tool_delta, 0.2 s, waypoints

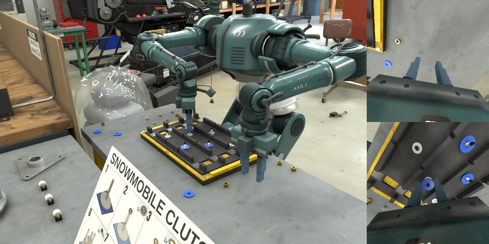R -2 519 1150, 0 100 0, 1 0 -100, 30. L 157 482 752, 0 100 -1, 64 -1 -77, 39. Base. Camera 585, -2 40 92, 100 5 0

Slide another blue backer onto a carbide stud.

R500500513500500500471 L500500500 B500500500
